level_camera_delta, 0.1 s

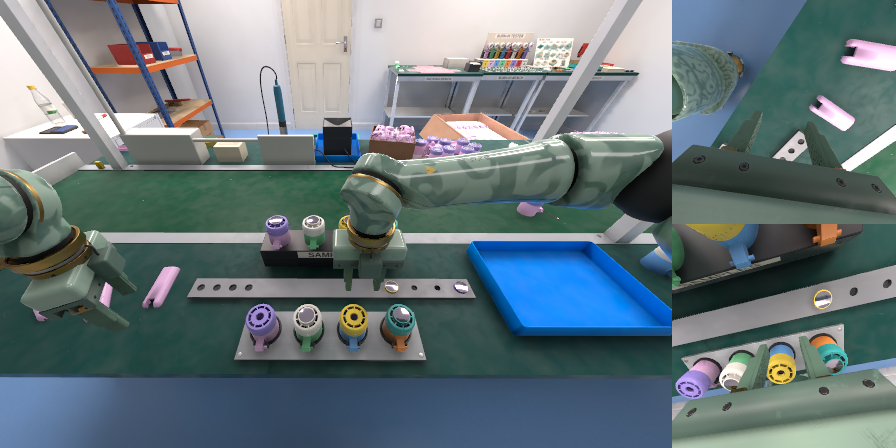R 51 369 241, 0 100 -1, 100 0 0, 42. L -358 352 187, 0 100 0, -42 0 91, 60. Base. Head 0 42. Camera 456, 0 67 74, 100 0 0

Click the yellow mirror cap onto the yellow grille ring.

R544516523500500499500 L500500500500500500500 B500500500 E500500
